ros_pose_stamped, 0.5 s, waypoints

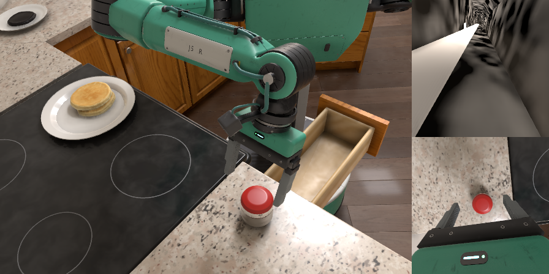R 684 -166 266, 25 -23 -94, -65 -76 1, 96. L 647 250 354, 0 0 -100, 0 -100 0, 110. Camera 1059 -183 788, -68 -10 -73, -4 99 -10
right_pose: {position: {x: 0.6838, y: -0.1658, z: 0.2662}, orientation: {x: 0.925, y: -0.339, z: 0.161, w: 0.064}}
right_gripper: {position: 0.0959}
left_pose: {position: {x: 0.6469, y: 0.2498, z: 0.3537}, orientation: {x: -1.000, y: 0.000, z: 0.001, w: 0.000}}
left_gripper: {position: 0.1100}

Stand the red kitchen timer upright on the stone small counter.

finished: true
